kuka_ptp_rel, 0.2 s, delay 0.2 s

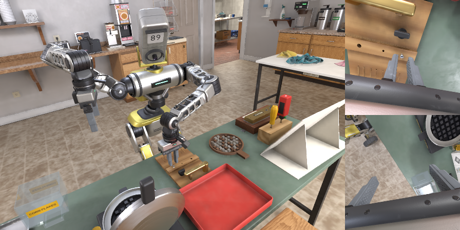R joints 7 133 4 103 -46 91 119, 330 -392 335, 0 0 -100, 96 -29 0, 110. L joints 92 -12 -104 69 97 -77 80, 405 -134 60, 0 0 -100, 0 -100 0, 20. Torso joints 308. Base. Camera 1025 -470 671, -77 44 -47, 53 85 -8

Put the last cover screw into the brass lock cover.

L: PTP_REL {A1 -0.67, A2 -0.17, A3 -0.37, A4 -0.38, A5 -0.45, A6 0.41, A7 -0.09}
